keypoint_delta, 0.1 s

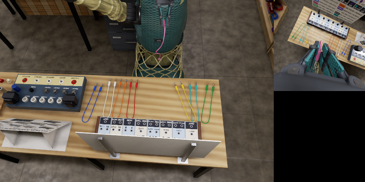R 78 779 780, 0 90 -44, -100 0 -1, 12. Base. Camera 2160, -6 88 46, 100 7 0

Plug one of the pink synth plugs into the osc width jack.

R503536506488500501512500501
